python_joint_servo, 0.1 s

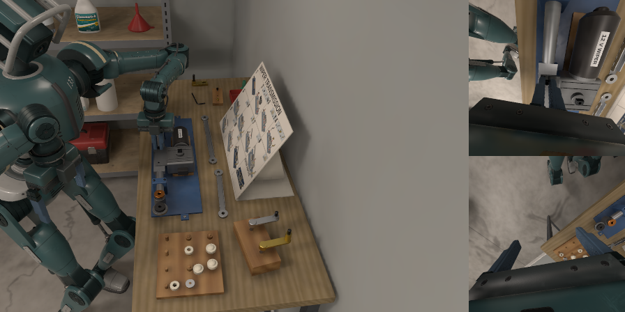R joints 114 63 -80 119 -64 111 -118, 339 -260 257, -1 0 -100, 0 100 0, 110. L joints 81 54 -79 135 89 -96 11, 316 179 81, 0 0 -100, 93 36 0, 9. Torso joints 370. Base. Camera 897 -712 928, -25 72 -65, 93 36 4
right.servo_j([1.983, 1.100, -1.401, 2.081, -1.119, 1.938, -2.058])
right.gripper.move(0.110)
left.servo_j([1.412, 0.945, -1.382, 2.351, 1.550, -1.680, 0.197])
left.gripper.move(0.009)
torso.move(0.370)
base.move(0.000, 0.000, 0.000)

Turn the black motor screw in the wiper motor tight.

right.servo_j([1.984, 1.098, -1.400, 2.079, -1.118, 1.940, -2.059])
left.servo_j([1.439, 0.944, -1.409, 2.348, 1.557, -1.667, -0.308])
left.gripper.move(0.000)
